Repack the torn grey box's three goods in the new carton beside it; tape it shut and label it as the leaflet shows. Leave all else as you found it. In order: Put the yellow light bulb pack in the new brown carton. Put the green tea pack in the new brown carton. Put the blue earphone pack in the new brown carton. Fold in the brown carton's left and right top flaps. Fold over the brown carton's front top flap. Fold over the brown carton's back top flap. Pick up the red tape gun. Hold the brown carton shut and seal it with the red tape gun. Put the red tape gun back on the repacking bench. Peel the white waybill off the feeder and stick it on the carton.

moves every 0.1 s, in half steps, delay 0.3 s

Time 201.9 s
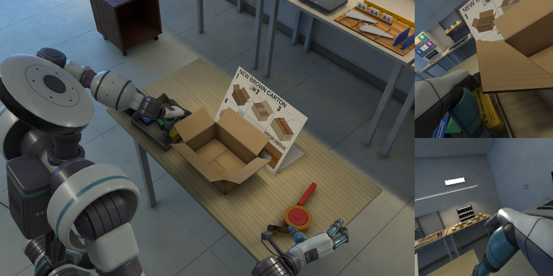C549 R576783404524556579595471492119t521486652i530630654m506630655e459838332 L459862578500600500435500424106t522510652i530384655m506383654e335772589

L500426500e491466505
L502410499e490458507
L506398498500502500500e492458507
L507396494e494462508
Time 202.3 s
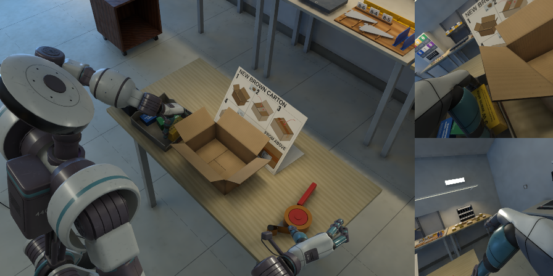C549 R577783404524556579595471492119t521486652i530630654m506630655e459838332 L459856578500600500435500424107t522511652i530384655m506384654e334771589

L510392493499504502500t499492502e500460508
L516394489e507464508
L529402479500504500500e528470509
L546418466500506500500
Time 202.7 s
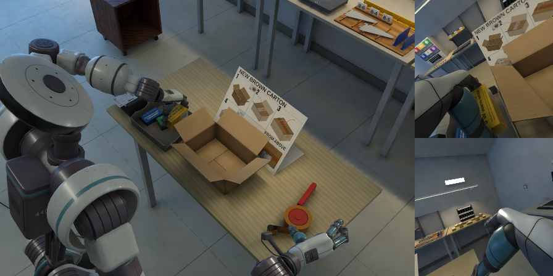C549 R576783404524556579595471492119t521486652i530630654m506630655e458838332 L460834577501600500434501425107t522511652i530384655m506384654e332762591

L565444450500506500500
L578468440500506500500
L585490434501506502500e610508506
L585498436500506500500e613506501
